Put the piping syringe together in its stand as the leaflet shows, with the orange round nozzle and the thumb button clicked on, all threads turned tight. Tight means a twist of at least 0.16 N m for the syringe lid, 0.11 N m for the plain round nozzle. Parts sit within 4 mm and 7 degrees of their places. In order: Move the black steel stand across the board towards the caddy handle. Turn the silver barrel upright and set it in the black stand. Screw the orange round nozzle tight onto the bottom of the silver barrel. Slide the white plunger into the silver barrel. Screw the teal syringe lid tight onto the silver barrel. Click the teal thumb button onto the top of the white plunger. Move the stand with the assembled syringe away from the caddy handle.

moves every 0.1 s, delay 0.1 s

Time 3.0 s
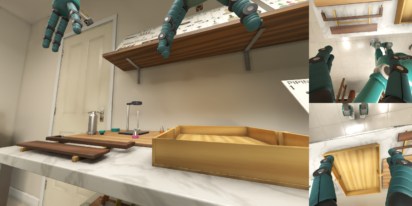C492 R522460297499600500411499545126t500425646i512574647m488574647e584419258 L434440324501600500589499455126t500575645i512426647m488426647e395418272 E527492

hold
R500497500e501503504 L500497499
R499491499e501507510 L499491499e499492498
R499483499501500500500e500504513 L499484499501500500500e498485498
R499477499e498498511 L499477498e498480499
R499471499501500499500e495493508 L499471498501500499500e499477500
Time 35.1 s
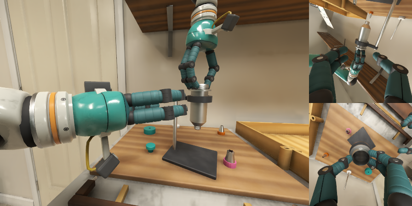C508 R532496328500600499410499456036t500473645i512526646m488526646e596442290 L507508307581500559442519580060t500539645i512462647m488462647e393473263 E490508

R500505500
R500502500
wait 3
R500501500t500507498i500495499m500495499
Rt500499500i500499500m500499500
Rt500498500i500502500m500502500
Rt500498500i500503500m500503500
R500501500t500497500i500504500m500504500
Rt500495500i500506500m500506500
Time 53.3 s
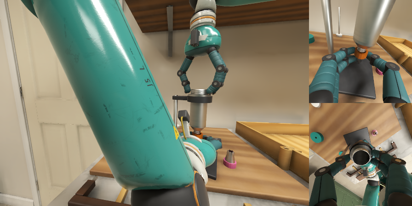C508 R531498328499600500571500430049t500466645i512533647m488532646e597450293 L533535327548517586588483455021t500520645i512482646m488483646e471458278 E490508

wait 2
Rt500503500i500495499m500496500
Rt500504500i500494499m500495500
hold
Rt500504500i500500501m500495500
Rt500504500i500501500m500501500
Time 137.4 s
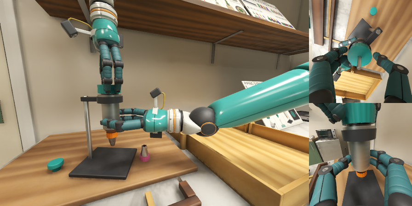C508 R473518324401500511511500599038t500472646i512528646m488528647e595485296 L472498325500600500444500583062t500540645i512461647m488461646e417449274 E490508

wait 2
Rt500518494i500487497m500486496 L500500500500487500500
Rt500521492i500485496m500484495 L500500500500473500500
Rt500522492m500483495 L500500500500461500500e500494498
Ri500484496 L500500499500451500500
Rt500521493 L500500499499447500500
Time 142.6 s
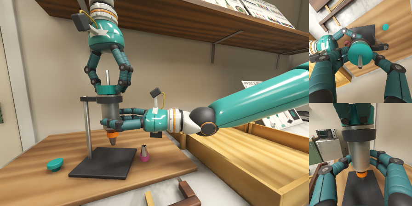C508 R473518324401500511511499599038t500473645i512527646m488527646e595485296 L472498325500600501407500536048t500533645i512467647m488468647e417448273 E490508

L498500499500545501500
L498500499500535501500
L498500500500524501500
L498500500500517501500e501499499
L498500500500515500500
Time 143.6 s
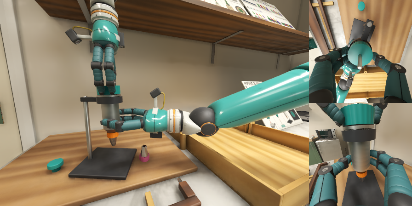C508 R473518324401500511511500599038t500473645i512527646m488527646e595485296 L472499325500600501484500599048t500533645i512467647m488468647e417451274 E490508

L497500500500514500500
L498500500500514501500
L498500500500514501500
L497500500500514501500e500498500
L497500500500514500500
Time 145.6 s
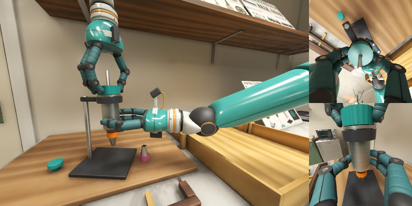C508 R473518324401500511511500599038t500473645i512527646m488527646e595485296 L472499324500600500557500582048t500534645i512468647m488469647e417454275 E490508

L497500500500510500500
hold
L498500501500501501500
hold
hold
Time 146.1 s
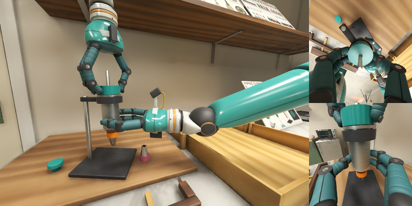C508 R473518324401500511511500599038t500473645i512527646m488527646e595485296 L472499324500600500566499575048t500534645i512468647m488469647e416454275 E490508

Lt500489498i500509498m500508498
Lt500499500i500501500m500501500
Lt500501500i500498500m500498500
Lt500502500i500497500m500497500
Lt500503500i500496500m500496500
Lt500505500i500494500m500493500
Lt500505500
Lt500503500
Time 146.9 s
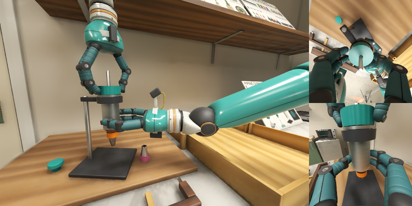C508 R473518324401500511511500599038t500473645i512527646m488527646e595485296 L472499324500600500565500576058t500539646i512463647m488464647e417453275 E490508

Lt500500499
Lt500499500
L500500500500494500500
L500500500500481500500
L500500501500467500500
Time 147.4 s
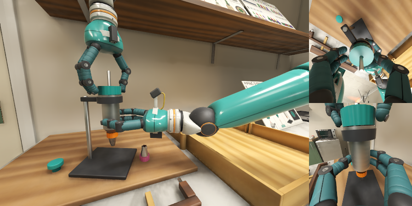C508 R473518324401500511511500599038t500473645i512527646m488527646e595485296 L472499324500600500559500580063t500541645i512460647m488461647e417453275 E490508

L500500501500454500500e501494499
L500500501499447500500
L499500501499445500500
L500500501500445500500e501494499
L499500501500445500500
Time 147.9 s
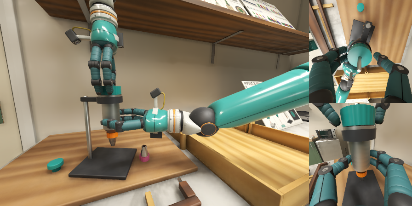C508 R473518324401500511511500599038t500473645i512527646m488527646e595485296 L471499325500600500473500596063t500541646i512460647m488460647e417451274 E490508

L499500500500445500500
L499501500499444500500e501493498
L499500499499444500500
L499499499500445500500
L500501499500445501500e500493498
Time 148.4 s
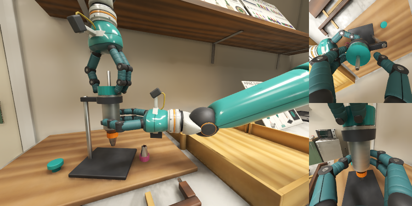C508 R473518324401500511511500599038t500473645i512527646m488527646e595485296 L471499325500600500403500525063t500541646i512460647m488460647e417448273 E490508

L500500499499445501500
L500500499499450500500t500495500i500505500m500505500
L500499500500460500500
L500500500500474500500t500495500i500505500m500505500
L500500500500488500500t500495500i500499500m500505500e500496498
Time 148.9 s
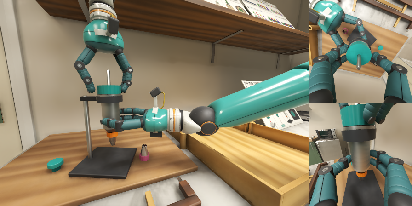C508 R473518324401500511511500599038t500473645i512527646m488527646e595485296 L471498325499600500419499441057t500537646i512463647m488464647e417445273 E490508

Lt500495500m500505500
Lt500495500m500500499
Lt500497499i500503499m500503499
Lt500490497i500510498m500510498
L500500500t500482495i500516497m500517497
Lt500480494i500517497m500518496
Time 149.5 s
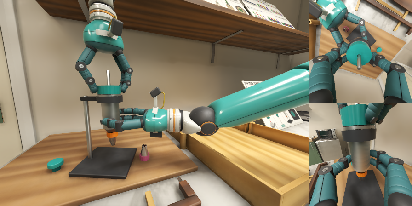C508 R473518324401500511511500599038t500473645i512527646m488527646e595485296 L471498325499600500423499437049t500531645i512464646m488466646e417444272 E490508

Lt500479494i500517497m500518496
L500499500500503500500m500518496
L500499500500507500500
L500499500500510500500
L500499500500512500500
L500499500500512500500
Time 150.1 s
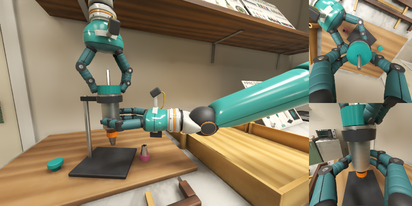C508 R473518324401500511511500599038t500473645i512527646m488527646e595485296 L471498325499600500417500444048t500531645i512465646m488467646e417444272 E490508

L500500500500511500500
L500500500500511500500
L500499500500512501500
L500499500500512501500
L500499500500511500500
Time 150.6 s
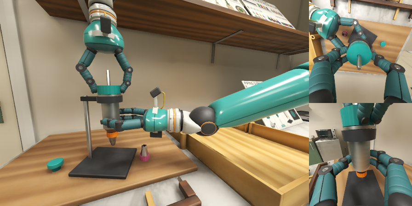C508 R473518324401500511511500599038t500473645i512527646m488527646e595485296 L471498325499600500407499464048t500531645i512465646m488467646e417446273 E490508

L500499500500510500500
L500500500500498500500
hold
hold
hold
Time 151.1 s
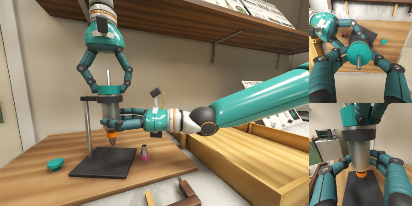C508 R473518324401500511511500599038t500473645i512527646m488527646e595485296 L471498325499600500405500470048t500531645i512465646m488467646e417446273 E490508

hold
L500500500500502500500
L500500500500504500500
L500500500500506500500
L500500500500506500500
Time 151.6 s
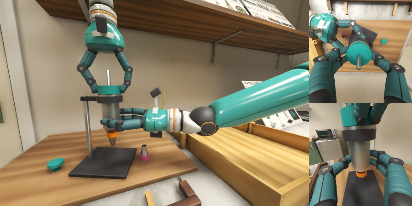C508 R473518324401500511511500599038t500473645i512527646m488527646e595485296 L471498325500600500404500473048t500531645i512465646m488467646e417446273 E490508

L500500500500506500500
L500499500500506500500
L500499500500506500500
L500500500500505500500
L500500500500504500500
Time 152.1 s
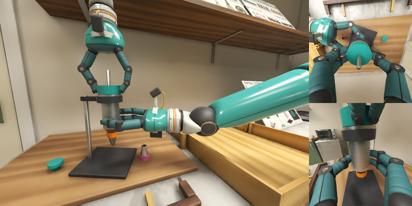C508 R473518324401500511511500599037t500472646i512527646m488527646e595485296 L471498325500600500401500483048t500531645i512465646m488467646e417447273 E490508

hold
hold
Rt500517495i500488497m500488497 Lt500485496i500513498m500514498
Rt500506498i500496499m500496499 Lt500495499i500504500m500505500
Rt500499500i500501500m500501500 Lt500501500i500499500m500499500
Rt500498500i500502500m500502500 Lt500502500i500498500m500498500
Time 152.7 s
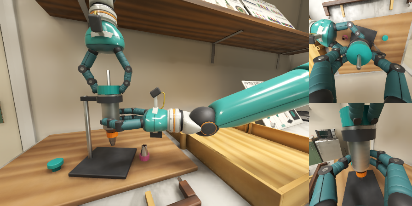C508 R473518324401500511511500599038t500472646i512527646m488527646e595486296 L471498325500600500401500486049t500531645i512464647m488466647e417447273 E490508

Rt500497500i500503500m500503500 Lt500503500i500497500m500497500
Rt500497500i500504500m500504500 Lt500504500i500496500m500496500
Rt500494499i500506500m500506500
Lt500504500i500499500m500499500
Rt500497500 Lt500503500i500502500
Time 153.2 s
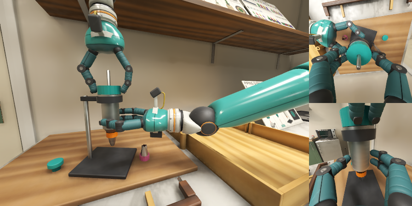C508 R473518324401500511511500599048t500467646i512532646m488532646e595485296 L471498325500600500401500486058t500536645i512460647m488462647e417447273 E490508

Lt500503500
L500499500
R503500500 L500497500
R507500499 L500493500t500496500i500504500m500504500
R513500498 L500490498t500495500i500505500m500505500
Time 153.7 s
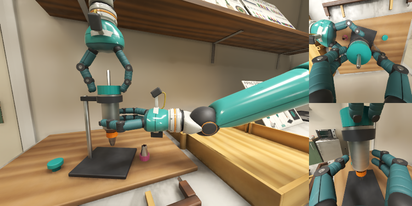C508 R474518324401500511511500599054t500464646i512535646m488535646e595485296 L471497325500600500401500486061t500539645i512461647m488462647e417447273 E490508

R518500498 L501488494500502501500i500505500m500505500
R522500497 L500492485500506501500t500495500i500505500m500505500
R525500497 L497498474500511500500t500496500i500505500m500500499e483495490
R525500497 L489509466500517500500t500495499i500504499m500504499e472500486
R524499497 L480519464500521500500t500488497i500510498m500510498e465507483
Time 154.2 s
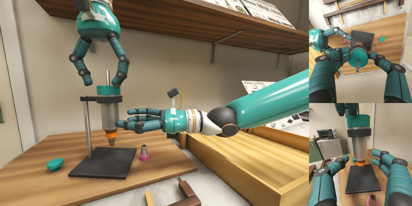C508 R485518323401500511511500599054t500464646i512535646m488535646e603482293 L470494317499600501400499499048t500532645i512468647m488467646e414444271 E490508

R519500497 L469528473499523500500t500482495i500514497m500516497e462515482
R513499499 L462532484499523500500t500503502i500499501m500500501e463518480
R507500500 L458538496499524500500t500509503e468522482
L458539506499524500500e474523485
R500501500 L461543514499524500500e482524491
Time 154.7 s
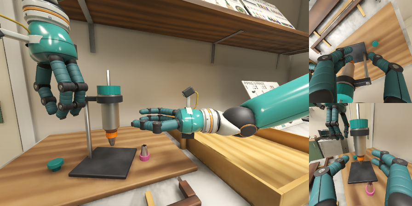C508 R493518322401500511511500599054t500464646i512535646m488535646e609478289 L452511307499600500409499542039t500529645i512472647m488472646e395452261 E490508

L467544519500523500500i500499500e489524495
L475540520501520500500e495521499
L483534517500517500500
L491526512500512500500
L496514508501507500500
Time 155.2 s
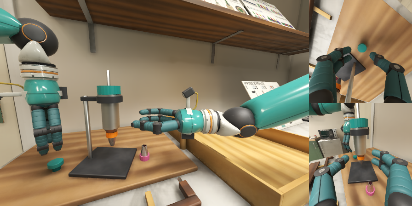C508 R493518322401500511511500599054t500464646i512535646m488535646e609478289 L437533316500600499431500572043t500531646i512470647m488471647e389464259 E490508

hold
hold
L500500500
hold
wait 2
L501503500
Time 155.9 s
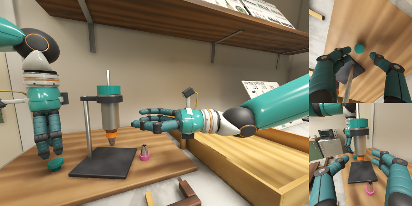C508 R493518322401500511511500599054t500464646i512535646m488535646e609478289 L436535317500600500433500575043t500531646i512470647m488471647e390466259 E490508

L501508500
L501514501
L501518501t500497500i500503500m500503500
L502519500t500495499i500504499m500504499
L501517500t500497500i500503500m500503500
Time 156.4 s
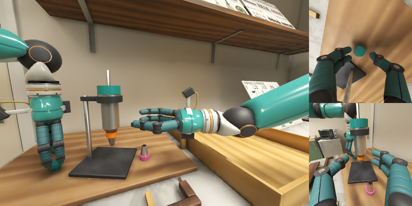C508 R493518322401500511511500599054t500464646i512535646m488535646e609478289 L437542318500600500433500575041t500530646i512471647m488472647e390469260 E490508

L500512500t500494499i500505499m500504499
L500507500t500500501i500501500m500500501
Lt500501500i500499500m500499500
hold
Lt500495500i500504500m500504500
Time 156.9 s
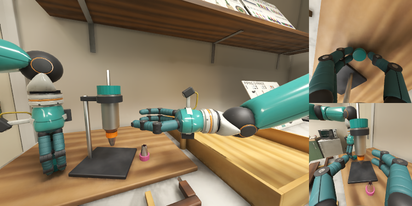C508 R493518322401500511511500599054t500464646i512535646m488535646e609478289 L437546318500600500433500575036t500527645i512474646m488474647e390472261 E490508

Lt500495500
Lt500495500m500505500
Lt500495500i500504500m500505500
Lt500495500i500504500m500505500
Lt500501500i500499500m500505500
Lt500494498i500504499m500504499
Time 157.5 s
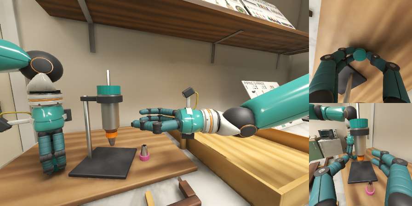C508 R493518322401500511511500599054t500464646i512535646m488535646e609478289 L437546318500600500433500575025t500521646i512478647m488479647e390472261 E490508

Lt500487495i500509497m500508497
Lt500484494i500511497m500510496
Lt500488496i500509498m500508497
Lt500488496i500510497m500510497
hold
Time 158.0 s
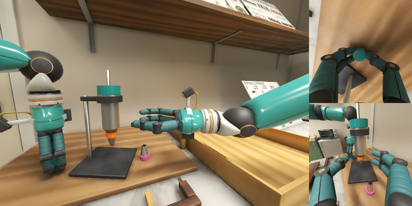C508 R493518322401500511511500599054t500464646i512535646m488535646e609478289 L437546318500600500433500575023t500520645i512479647m488480647e390472261 E490508

Lt500487496
Lt500487495
L500497500t500486495i500511497m500511497
L500494500m500511496
L500487500
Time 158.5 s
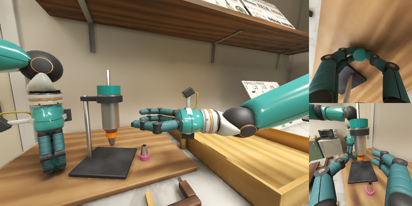C508 R493518322401500511511500599054t500464646i512535646m488535646e609478289 L437546318500600500433500575023t500520645i512479647m488480647e390472260 E490508

L500480499500501499500t500485494i500512496m500512496
L499470497500502499500e497483496
L499462495500503500500e497478495
L503452495500504500500e500476496
L507445495499505500500t500484494i500513496e503475498
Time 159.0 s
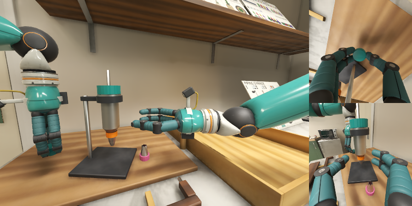C508 R493518322401500511511500599054t500464646i512535646m488535646e609478289 L437532317500600500436500576023t500520645i512479646m488480646e389465259 E490508

L513442496499505500500m500513496e507474501
L518444497500505500500t500483493m500513495e512475505
L524444500500505500500e518475509
L530446502500505500500e524476513
L534451504499505500500e530478516
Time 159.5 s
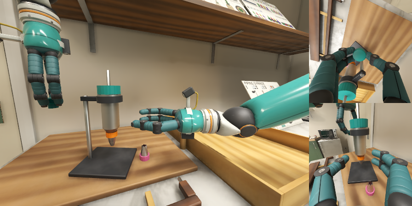C508 R493518322401500511511500599054t500464646i512535646m488535646e609478289 L445501315501600500443500582022t500519645i512479646m488481646e394451260 E490508

L538454507500506500500e536478518
L542460512500506500500e542480518
L544469516500505500500e547484520
L542481521500504500500e548490518
L536495523500503500500e544498516
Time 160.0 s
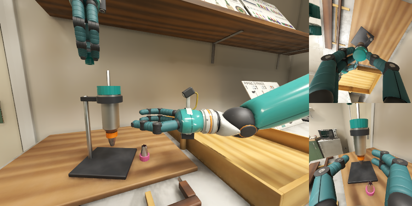C508 R493518322401500511511500599054t500464646i512535646m488535646e609478289 L466478320500600500451500587022t500519645i512479646m488481646e415440269 E490508

L526501520501503500500
L515507515
L507506509
L502503504
hold
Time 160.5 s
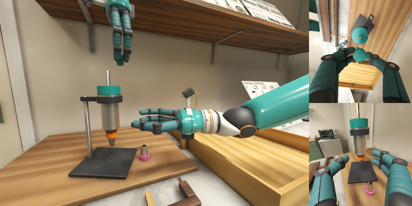C508 R493518322401500511511500599054t500464646i512535646m488535646e609478289 L479479329500600500455500589022t500519645i512479646m488481646e431441275 E490508

hold
hold
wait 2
L498500499
L496501497500500499500
L492502495
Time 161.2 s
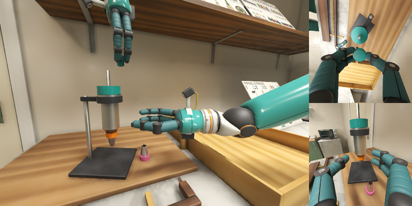C508 R493518322401500511511500599054t500464646i512535646m488535646e609478289 L478479329500600500455500589022t500519645i512479646m488481646e430441275 E490508

L489502494499500499500
L488503493
L489504493499500499500
L492504495
L494504496
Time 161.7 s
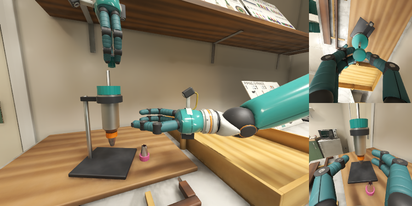C508 R493518322401500511511500599054t500464646i512535646m488535646e609478289 L473480326502600499455502589022t500519645i512479646m488481646e423442273 E490508

L497503498
L499502499
L500501500
hold
hold
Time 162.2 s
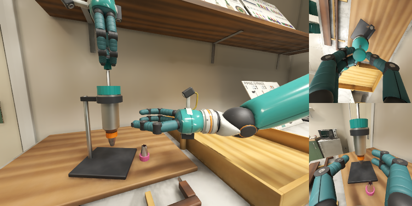C508 R493518322401500511511500599054t500464646i512535646m488535646e609478289 L472482325502600499455502589022t500519645i512479646m488481646e420443273 E490508

L500501500
L500502500
L500502500
L500503500
L500504500
L500504500
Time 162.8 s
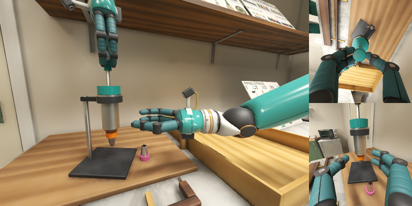C508 R493518322401500511511500599054t500464646i512535646m488535646e609478289 L472483325502600499455502589022t500519645i512479646m488481646e420444273 E490508

L500504500
L500504500
L500504500
L500504500
L500505500
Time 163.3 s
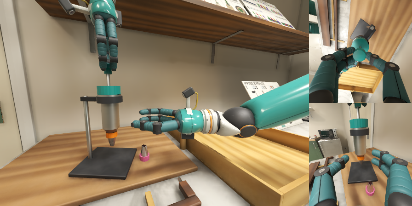C508 R493518322401500511511500599054t500464646i512535646m488535646e609478289 L472485325502600499455502589022t500519645i512479646m488480646e419445273 E490508

L500506500
L499506501
hold
hold
L500500501500500500500t500484494i500514495m500514495
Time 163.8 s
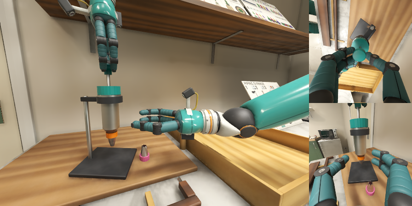C508 R493518322401500511511500599054t500464646i512535646m488535646e609478290 L472485325502600499455502589022t500519645i512479646m488480646e419445273 E490508

hold
hold
hold
L500500500
hold
hold
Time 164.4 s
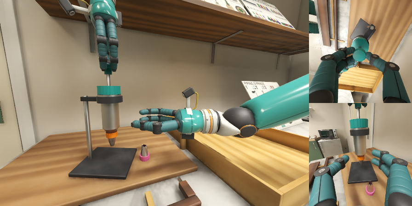C508 R493518322401500511511500599054t500464646i512535646m488535646e609478289 L472485325502600499455502589022t500519645i512479646m488480646e419445273 E490508

hold
Lt500485495i500513496m500513496
Lt500493497i500506498m500506498
Lt500500499i500499500m500499500
Lt500501500i500498500m500498500
Lt500502500i500497500m500497500
Lt500503500i500497500m500497500
Lt500510500i500491500m500491500
Lt500517500i500484500m500484500
Lt500522500i500479500m500479500
Li500485500
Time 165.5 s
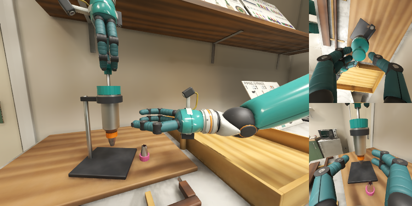C508 R493518322401500511511500599054t500464646i512535646m488535646e609478289 L472485325502600499455502589044t500530645i512469647m488470647e419445273 E490508

hold
hold
hold
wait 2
L500502500
L500505500
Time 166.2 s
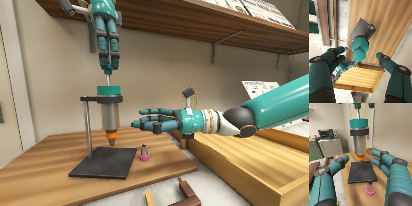C508 R493518322401500511511500599054t500464646i512535646m488535646e609478289 L472485325502600499455502589075t500547645i512455647m488455647e419445273 E490508

L500505499500499500500
L499504499500498500500
L500503500500497501500
L500504500500495501500
L501505500500494501500
